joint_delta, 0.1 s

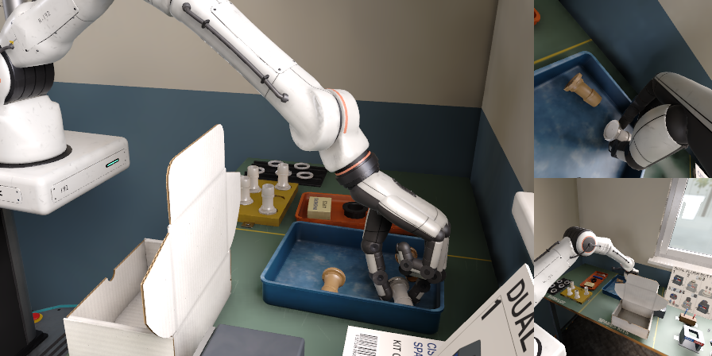R joints 10 51 74 14 21 -47, 842 -103 30, 3 -17 -99, 98 22 -1, 10, tips 22 43 176, 22 86 178, 9 62 105, -14 57 93, -30 55 84. Torso joints 449. Base. Camera 866 -813 478, -30 88 -36, 95 33 0

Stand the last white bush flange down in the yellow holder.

R504508447414598608490t501512497i501490497m500500495r500500497l501501497
